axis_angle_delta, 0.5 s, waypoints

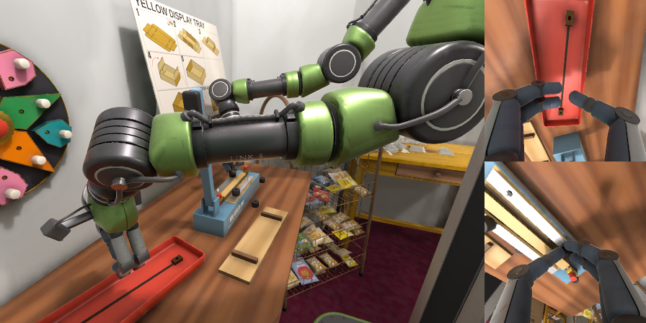R 565 -41 89, 4 -3 -100, 79 -61 5, 4, tips 0 -10 142, 12 7 144, -12 14 146. L 589 390 77, 7 -2 -100, 93 -35 7, 9, tips 0 14 129, 12 -13 131, -12 -13 131. Base. Camera 296 620 382, 31 -88 -35, -94 -34 2

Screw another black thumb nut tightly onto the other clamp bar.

right position: -0.2 -0.2 -0.4; rotation: 0.00 -0.01 -1.00 24.5; gripper: 0.0; thumb: 0.0 1.3 -0.6; index: 0.0 -0.6 -0.4; middle: 0.0 -1.3 -0.6
left position: 0.0 -0.1 0.0; rotation: 0.97 0.26 0.01 0.1; gripper: 1.0; thumb: 0.0 0.0 0.1; index: 0.0 0.0 -0.1; middle: 0.0 0.1 -0.1
base: 0.0 0.0 0.0
